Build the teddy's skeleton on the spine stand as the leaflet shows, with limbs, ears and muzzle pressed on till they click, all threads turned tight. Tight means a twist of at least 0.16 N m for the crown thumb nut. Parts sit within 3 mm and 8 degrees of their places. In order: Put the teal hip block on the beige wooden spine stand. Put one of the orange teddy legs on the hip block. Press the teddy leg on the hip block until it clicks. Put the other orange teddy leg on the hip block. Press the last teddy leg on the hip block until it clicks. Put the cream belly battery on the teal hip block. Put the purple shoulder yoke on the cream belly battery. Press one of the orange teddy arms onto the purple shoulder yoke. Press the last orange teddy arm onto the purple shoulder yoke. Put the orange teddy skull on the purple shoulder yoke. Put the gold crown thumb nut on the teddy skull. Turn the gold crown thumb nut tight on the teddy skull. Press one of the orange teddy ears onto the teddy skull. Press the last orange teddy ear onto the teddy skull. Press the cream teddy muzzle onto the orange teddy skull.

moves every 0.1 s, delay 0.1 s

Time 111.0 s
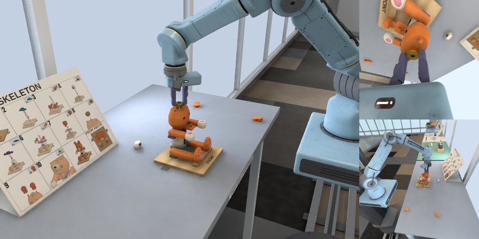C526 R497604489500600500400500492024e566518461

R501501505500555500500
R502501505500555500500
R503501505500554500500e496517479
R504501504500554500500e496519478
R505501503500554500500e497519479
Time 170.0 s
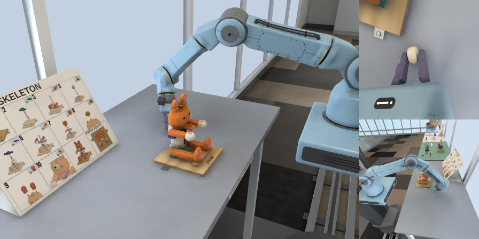C526 R490646523503585447400500495021e542550517

R501507500
R500503500
R500500500
hold
R500500500500500500517
hold
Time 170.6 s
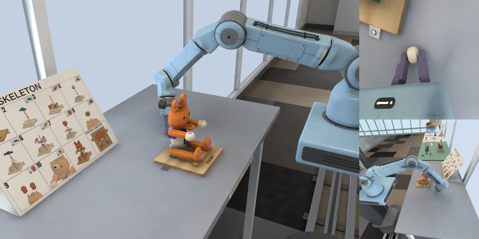C526 R490648522503585447400500495021e542551517

hold
hold
hold
hold
R499496502
R497491505
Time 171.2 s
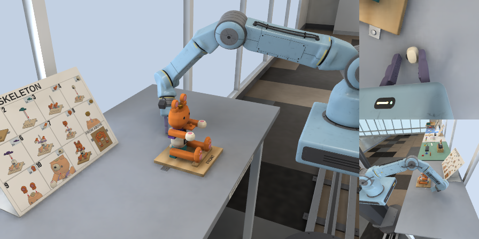C526 R490648523503585447400500494038e542551517

R497484510
R498480512
R500482510501496504500e503488500
R502487504504490508510e504482494
R504491498508482514500
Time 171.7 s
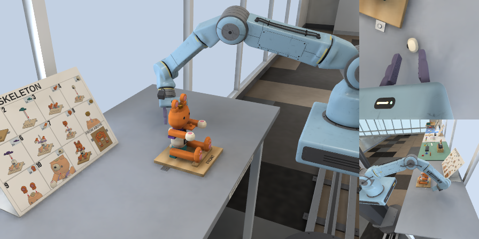C526 R489639527502586448401496490038e543545518

R505492494511474520500
R507492492514467523500
R507493491517462523500
R507494491519460522500
R507494491520460520500
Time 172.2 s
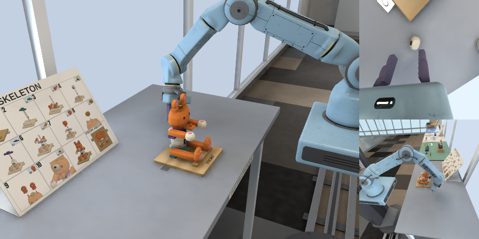C526 R492635524490595470430472434048e550527512

R508495491521461517500
R507496492522462514500
R505499493519468511500
R503503494515476507500
R501508496510485504500
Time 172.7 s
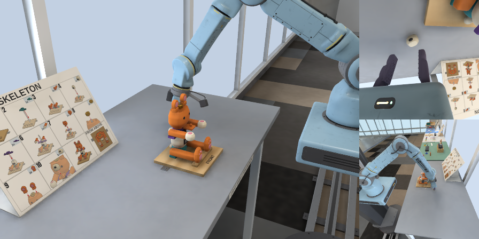C526 R496633519476597494495493400048e554518508

R498511498505493502500
R498508501
R499503501
R500500500
hold
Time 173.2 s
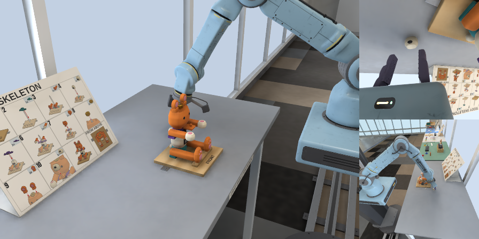C526 R496637519474597499506500400048e553519507

R500501500
R499505500
R497512500
R495520500
R494525500499500499500
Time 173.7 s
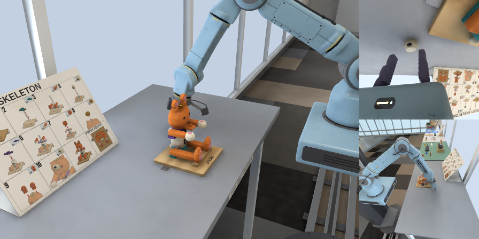C526 R494642519474597498505500400048e550524508

R495520501
R497512503
hold
hold
R500500500500500500473
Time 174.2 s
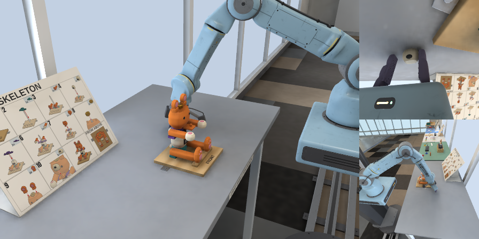C526 R493648519475597498505499400048e548529510

hold
hold
hold
hold
hold
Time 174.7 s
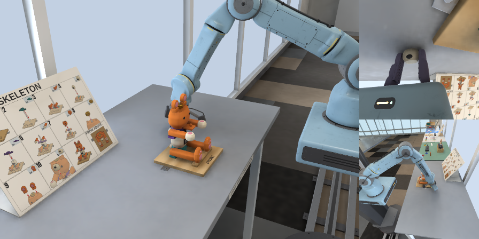C526 R493648519475597498505499400031e548529510

hold
hold
R500494500
R500486499
R500472499
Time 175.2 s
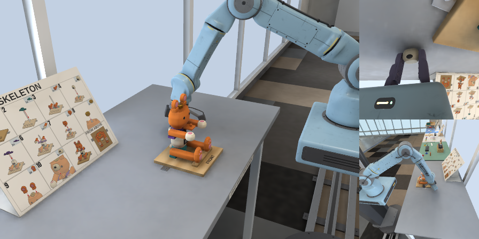C526 R493645519475597498505499400031e549527509

R500460499
R501448500
R501442498500501500500
R503439493500503499500e525463474
R505440487500505499500
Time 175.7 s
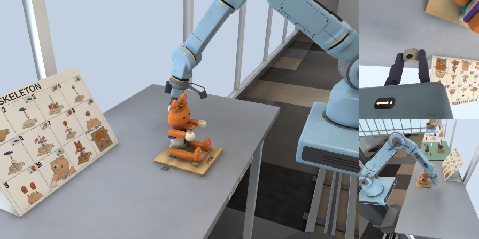C526 R493618518475597498503499400031e560509501

R508444478500508499500
R511451470500512499500
R514458460501516499500
R517467454501518500500
R519482450501520500500
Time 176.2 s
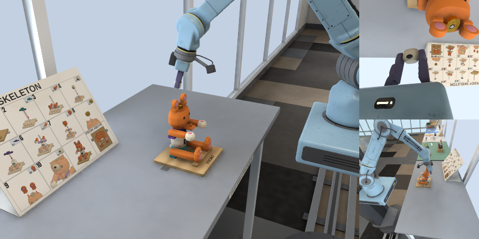C526 R500592500476597505479500402031e575494480

R518496450500520500500
R514520458500517500500
R511541471501512500500
R506550484501507500500
R503546492
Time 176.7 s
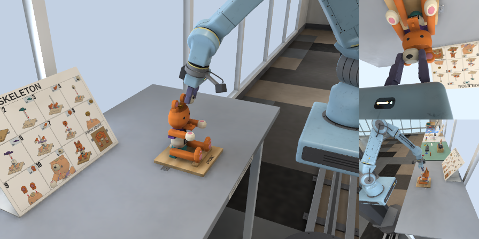C526 R507604481478597512454501411031e576498461

R501534498
R500521500
R501509500
hold
hold
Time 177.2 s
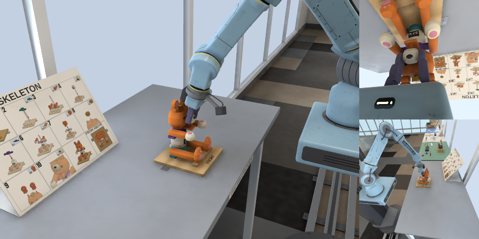C526 R507615481478597513453501412031e570503461

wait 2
R499502500499501501500
R498504500498501501500
R499506500
R500506500499500500500
R500505500
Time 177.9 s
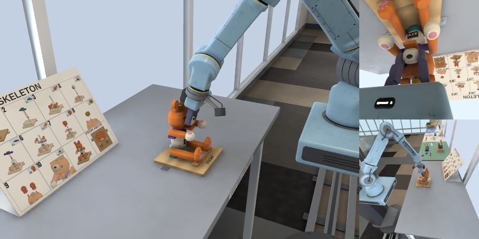C526 R507617481477597511452499412031e569504463

R500504500
hold
hold
hold
R500504501500500499500
R500507501501500498500
